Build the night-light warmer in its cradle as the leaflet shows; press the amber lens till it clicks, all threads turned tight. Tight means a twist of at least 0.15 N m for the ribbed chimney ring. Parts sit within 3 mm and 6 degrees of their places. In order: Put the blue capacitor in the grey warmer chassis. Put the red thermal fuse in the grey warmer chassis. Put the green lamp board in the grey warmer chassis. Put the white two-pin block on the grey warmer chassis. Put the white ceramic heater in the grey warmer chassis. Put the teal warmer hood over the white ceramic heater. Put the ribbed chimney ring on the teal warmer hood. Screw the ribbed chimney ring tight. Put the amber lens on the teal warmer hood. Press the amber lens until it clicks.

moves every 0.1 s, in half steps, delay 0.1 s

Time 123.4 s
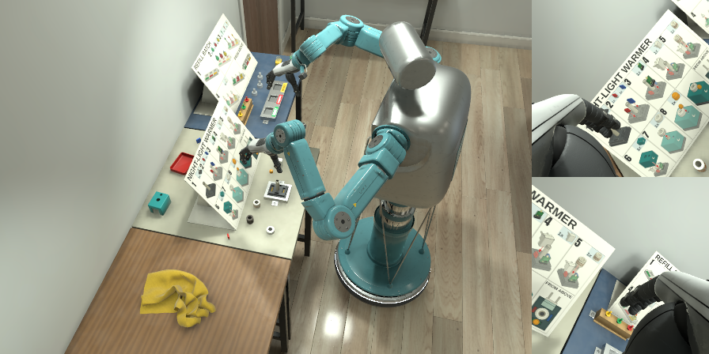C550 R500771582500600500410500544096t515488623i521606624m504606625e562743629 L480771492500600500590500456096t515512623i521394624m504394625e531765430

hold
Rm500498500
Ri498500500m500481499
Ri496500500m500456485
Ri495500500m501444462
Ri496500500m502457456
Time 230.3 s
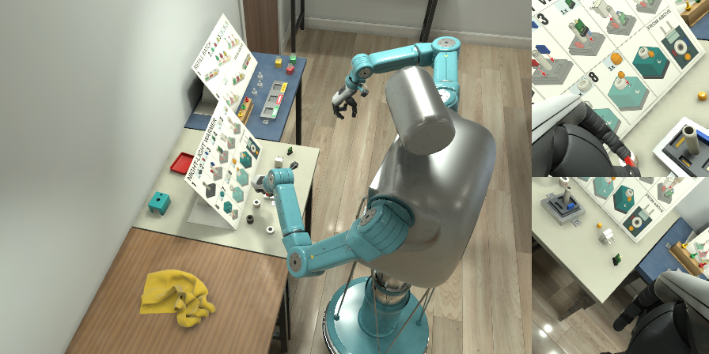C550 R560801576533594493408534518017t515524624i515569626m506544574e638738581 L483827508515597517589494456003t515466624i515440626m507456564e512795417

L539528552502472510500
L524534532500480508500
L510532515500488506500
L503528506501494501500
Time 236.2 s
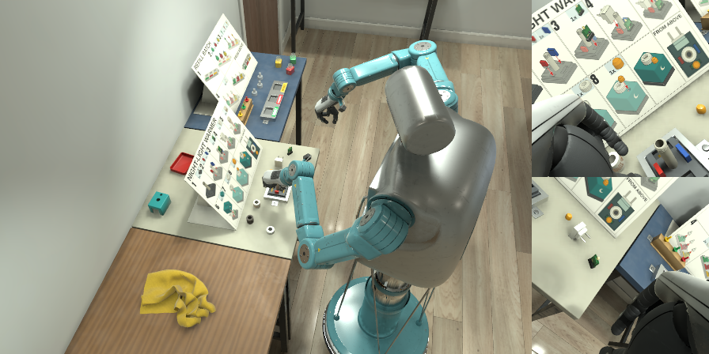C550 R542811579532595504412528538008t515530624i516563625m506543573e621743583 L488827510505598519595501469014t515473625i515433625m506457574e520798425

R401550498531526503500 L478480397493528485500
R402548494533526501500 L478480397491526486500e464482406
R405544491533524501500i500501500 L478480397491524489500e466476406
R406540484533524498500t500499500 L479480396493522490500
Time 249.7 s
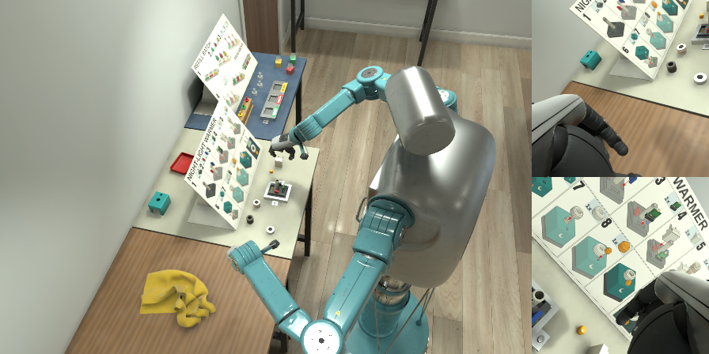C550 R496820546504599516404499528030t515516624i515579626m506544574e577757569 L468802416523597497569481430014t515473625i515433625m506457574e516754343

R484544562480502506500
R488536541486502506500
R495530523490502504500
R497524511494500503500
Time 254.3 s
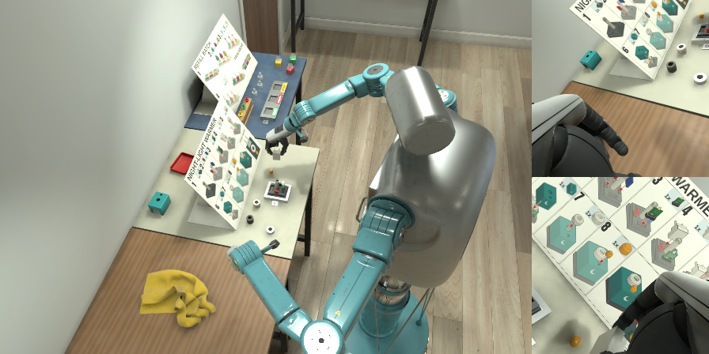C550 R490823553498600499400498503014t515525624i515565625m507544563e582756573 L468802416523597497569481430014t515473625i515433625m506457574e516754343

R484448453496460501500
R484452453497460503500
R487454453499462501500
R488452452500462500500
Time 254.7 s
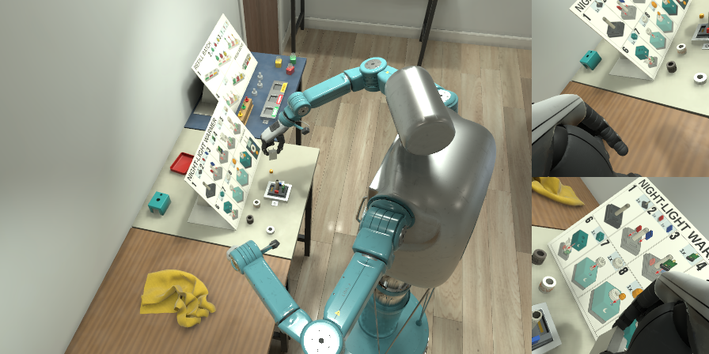C550 R487813544497600496403496478014t515525624i515565625m507544563e578750572 L468802416523597497569481430014t515473625i515433625m506457574e516754343

R490456451500460500500
R491464452500460500500
R497484452500460500500
R500508455500460500500
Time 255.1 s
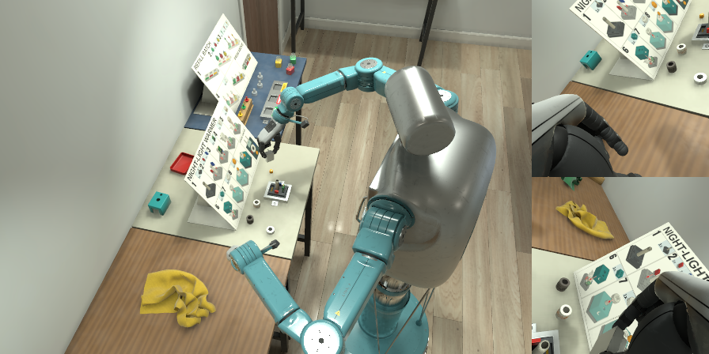C550 R484803533498600496415496448014t515525624i515565625m507544563e573748569 L468802416523597497569481430014t515473625i515433625m506457574e516754343

R502534466500460500500
R503552480500462500500
R503560491503462500500
R501562496504460501500
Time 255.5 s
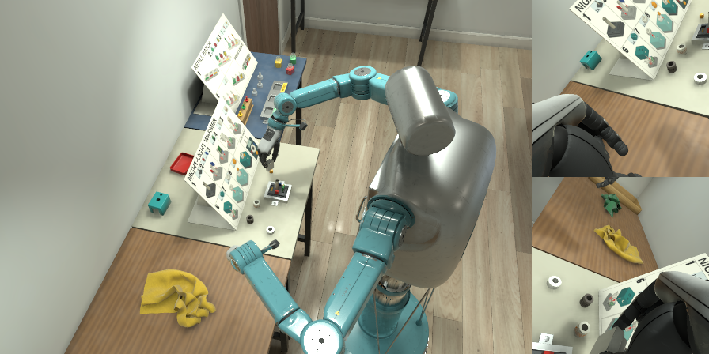C550 R484809526499600495433496426014t515525624i515565625m507544563e568753564 L468802416523597497569481430014t515473625i515433625m506457574e516754343

R503562497504460501500
R503560497504462501500
R501558499506464503500
R500554500506466503500
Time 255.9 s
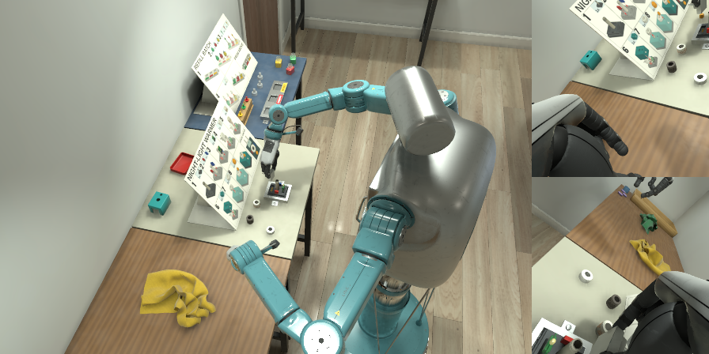C550 R485821525500600497456498410014t515525624i515565625m507544563e562760555 L468802416523597497569481430014t515473625i515433625m506457574e516754343

R500544500504474501500
R499532499503486503500
R500522500
R501514501503498500500
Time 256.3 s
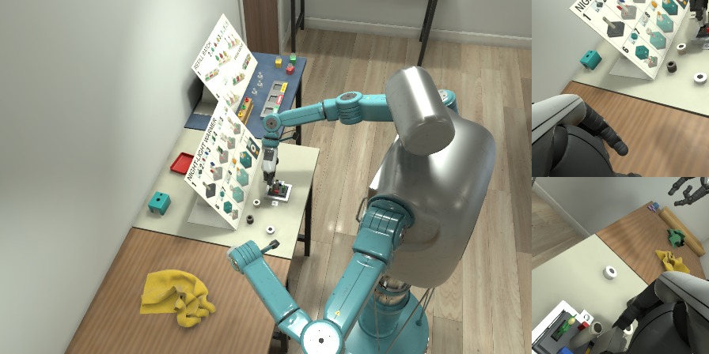C550 R485831525498600500474499404014t515525624i515565625m507544563e556763545 L468802416523597497569481430014t515473625i515433625m506457574e516754343

R499506501
hold
R499500499
hold
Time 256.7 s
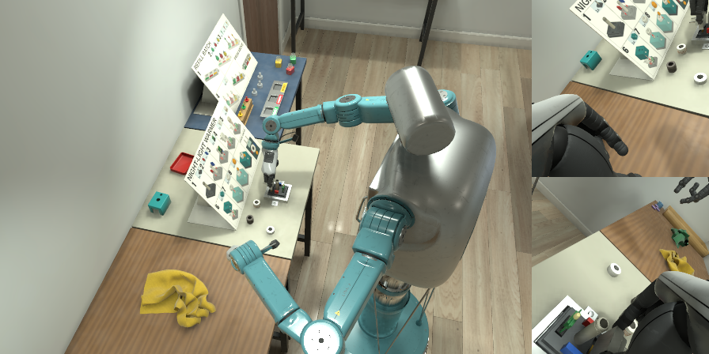C550 R485833525498600501475500403014t515525624i515565625m507544563e555764543 L468802416523597497569481430014t515473625i515433625m506457574e516754343

hold
R500502500504500504500
R503506497513500510500e523498539
R506508497514500511500
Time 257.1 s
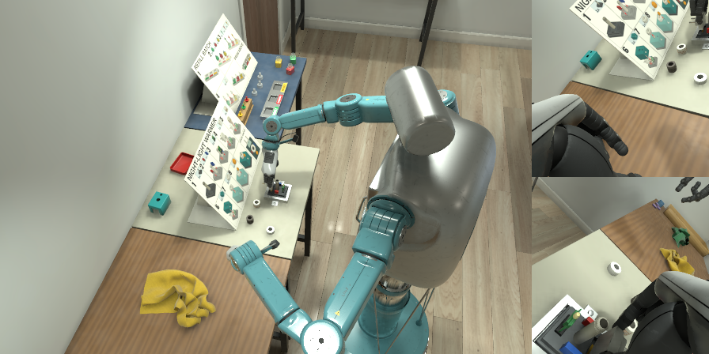C550 R485833525497600502475501403014t515525624i515565625m507544563e556764544 L468802416523597497569481430014t515473625i515433625m506457574e516754343

R506508497507500507500
R503506497
R504504496
R504502496
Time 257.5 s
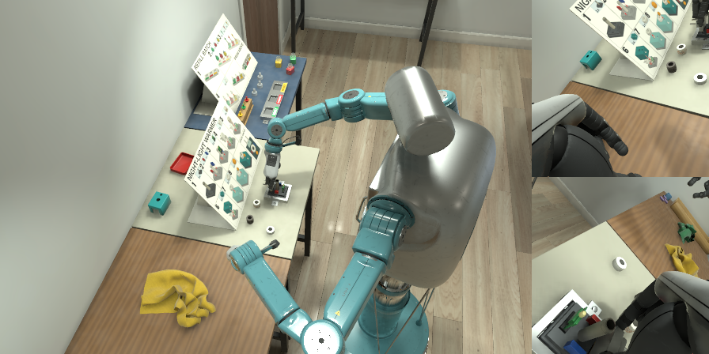C550 R486835525492599509474506404014t515525624i515565625m507544563e559764549 L468802416523597497569481430014t515473625i515433625m506457574e516754343

R501502496
R497502500496500499500
R496504504490500496500
R496506507489500494500
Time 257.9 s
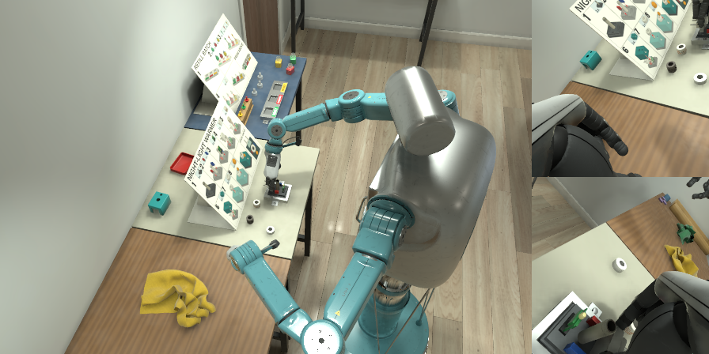C550 R486835524493600506474504403014t515525624i515565625m507544563e559765549 L468802416523597497569481430014t515473625i515433625m506457574e516754343

R497506506491500494500
R497506503494500494500
R496504501496500496500
R499504501499500496500
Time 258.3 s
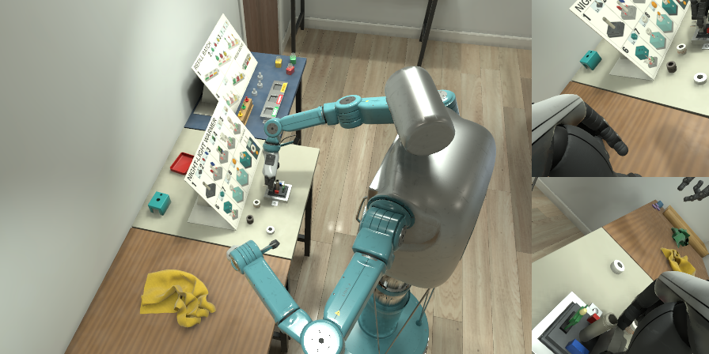C550 R485836525496600501475500403014t515525624i515565625m507544563e556765543 L468802416523597497569481430014t515473625i515433625m506457574e516754343

hold
hold
hold
Rt500512497i502489497m500501499
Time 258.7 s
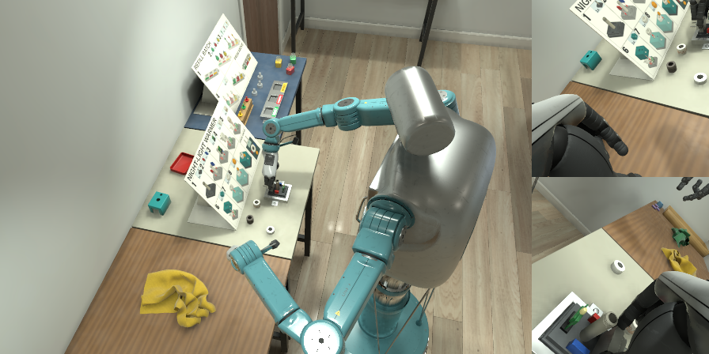C550 R485837525498600500475499403014t515525624i515565625m507544563e554765540 L468802416523597497569481430014t515473625i515433625m506457574e516754343

Rt500504499i501496499m500501500
Rt500499500i500501500m500499500
Ri500501500m500499501
Rt501498500i500502500
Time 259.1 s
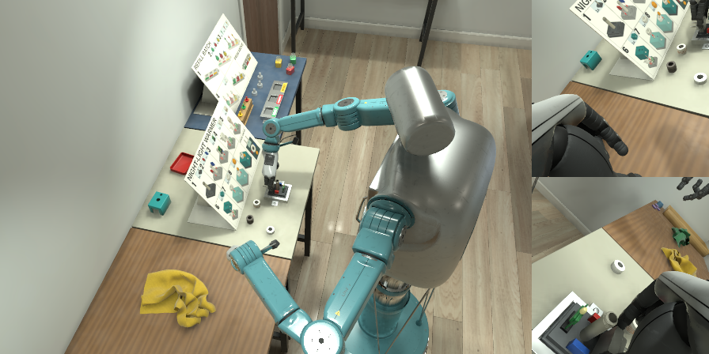C550 R485837525498600500475499403016t514524624i515567625m507544563e554765540 L468802416523597497569481430014t515473625i515433625m506457574e516754343

Rt500497500i500502500
Rt500494500i500507500m500500501
Rt500495500m500500505
Rt500498500m500499507
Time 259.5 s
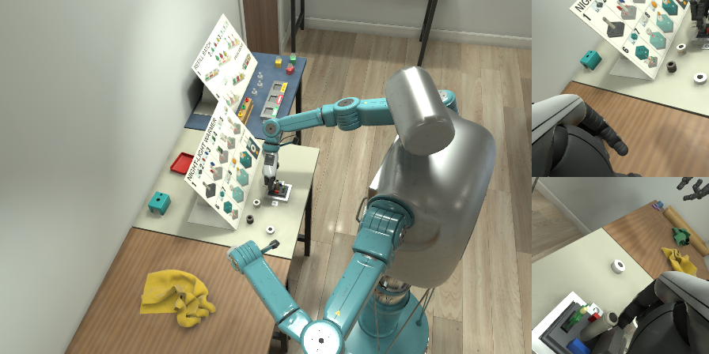C550 R485837525498600500475499403020t515521624i515569626m507544564e554765540 L468802416523597497569481430014t515473625i515433625m506457574e516754343

Rm500499507
Rm499500506
hold
hold
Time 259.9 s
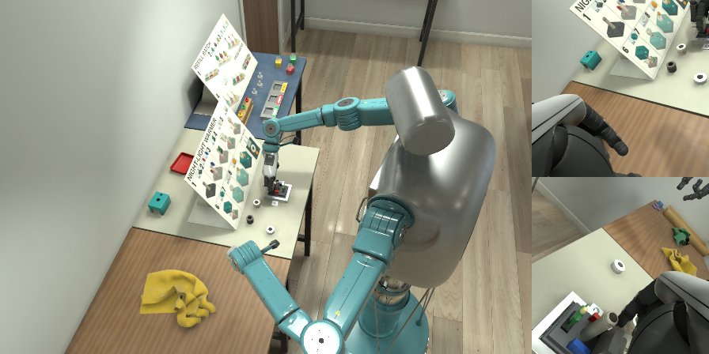C550 R485837525498600500475499403024t515519624i515574626m506543573e554765540 L468802416523597497569481430014t515473625i515433625m506457574e516754343

R500482500 L502510516501504501500t500506500i500494500
R500462500 L503520531506506503500t500509500i500491500
R499438501499504499500 L506530551509510506500
R500422503496510496500 L508540566513512507500i500495500
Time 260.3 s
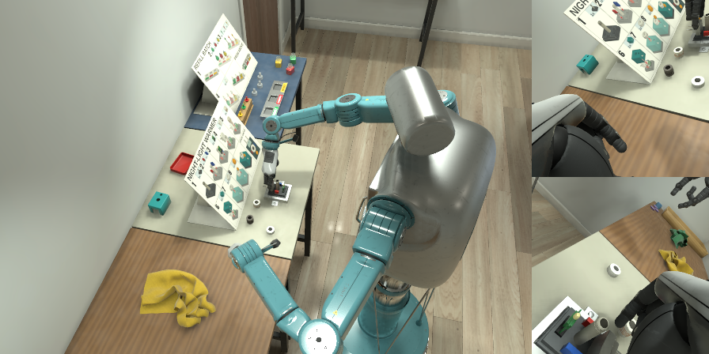C550 R485833525498600500475500403024t515519624i515575626m506543574e555764543 L468804419522598498568483428020t515478625i515429625m506457574e515755344

R501406507493520493500e522458555 L507544582514514508500
R504402516491528492500 L507544593511516508500
R523412534493532493500 L507542599509516508500
R546430550493534493500m500500501 L507538602509516508500
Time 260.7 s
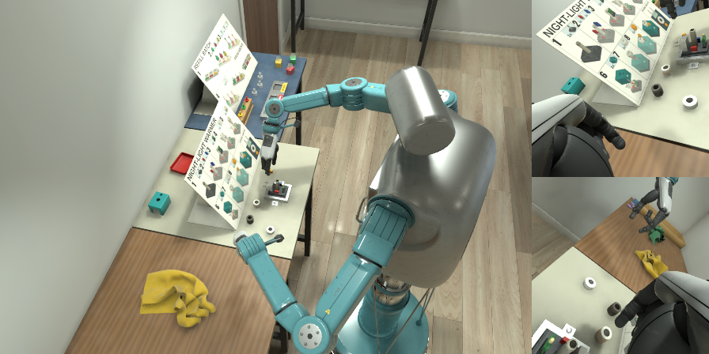C550 R486815526502600496462497408024t515519624i515575626m506543574e560756555 L469813436517598504561493421027t515482625i515424625m506457574e513770353

R564450563496534493500 L505534603507516507500
R574470567497534492500e593478574 L505530603506516508500
R580484567499534493500e598478565 L502528603504514507500
R583490567499534493500 L501524605501514507500
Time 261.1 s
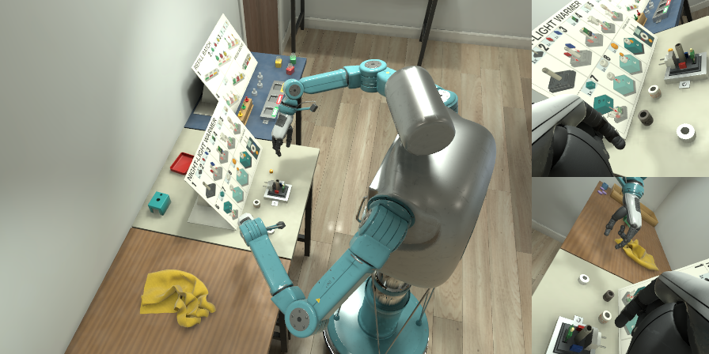C550 R500803540506600493437498422024t515519624i515575626m506543574e577751571 L470821460512599507550500413027t515482625i515424625m506457574e509783370

R584494566501536493500 L503520606500514508500
R586498564503536491500 L503518606500514508500
R584500563504534493500 L503518606497512509500
R584500563506534491500 L500518606496512510500
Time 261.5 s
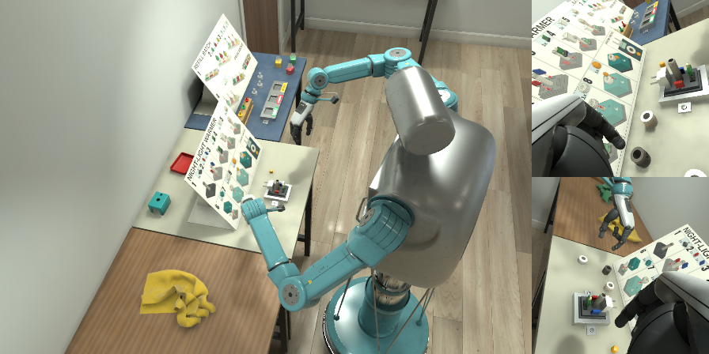C550 R516802552508599492421501438024t515519624i515575626m506543574e599747581 L471825480509599506542502409027t515482625i515424625m506457574e505789390

R584502563506534491500 L500518603496512510500
R586502561507534490500 L500518595494510509500
R586504561506534489500 L501518574496508507500
R584504560506534489500 L499520552497506506500
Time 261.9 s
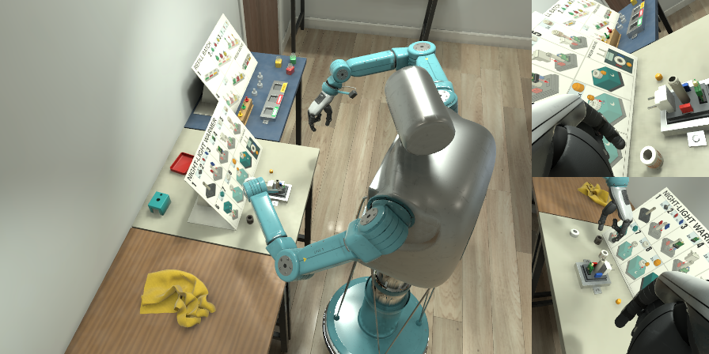C550 R536802567512599494408509463024t515519624i515575626m506543574e620744583 L470829503503600501533500406027t515482625i515424625m506457574e503789411

R581504557506534489500 L499520530499504504500
R576504554507530487500 L500520514
R560504545506524489500 L500512506499500501500
R543502531504516493500
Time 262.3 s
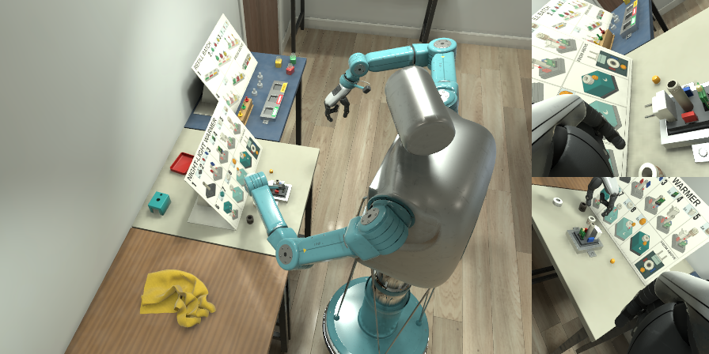C550 R551803577518598495403517484024t515519624i515575626m506543574e636740581 L470833509500600500530500405027t515482625i515424625m506457574e504788420

R523500517503508497500
R509500506
hold
hold
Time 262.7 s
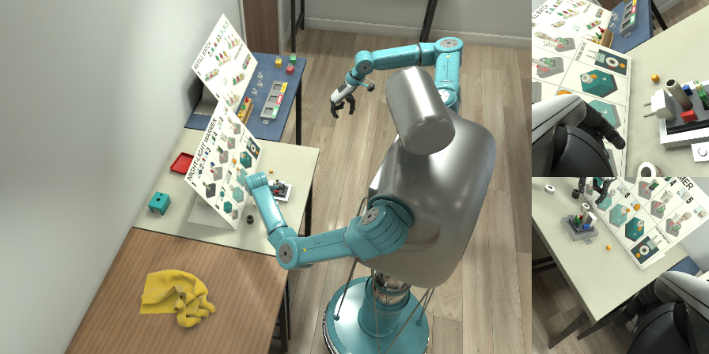C550 R557803582521598495402520492024t515519624i515575626m506543574e640739580 L470834509500600499530499405027t515482625i515424625m506457574e504788420

L497516500
L497532500
L499538501
L500534500
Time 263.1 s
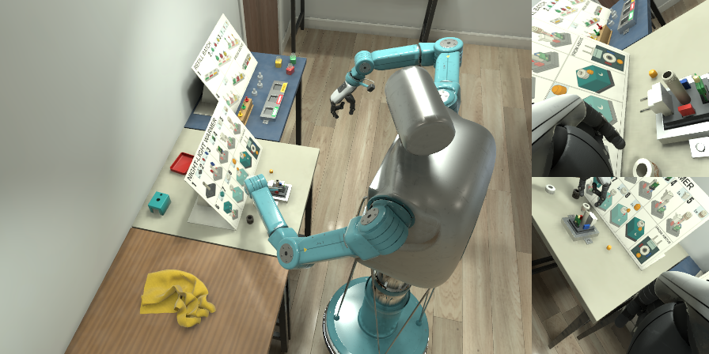C550 R557803582521598495402520491024t515519624i515575626m506543574e640739580 L470838509500600499530499405027t515482625i515424625m506457574e505788420

L500528500
L500522500
L500512500
L500508500
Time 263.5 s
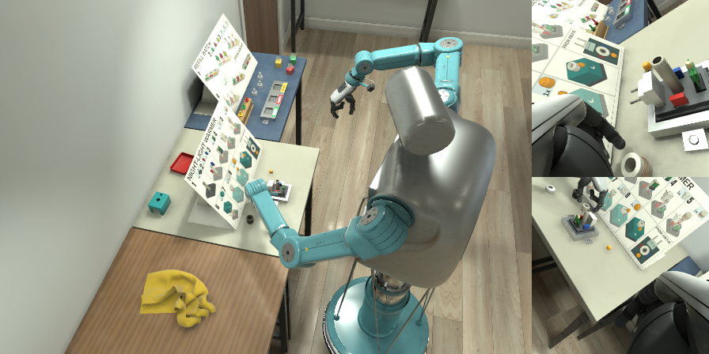C550 R557803582521598495402520491024t515519624i515575626m506543574e640739580 L470843509500600499530499405027t515482625i515424625m506457574e506789422

L500504500
hold
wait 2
Lt501493500i500505500
hold
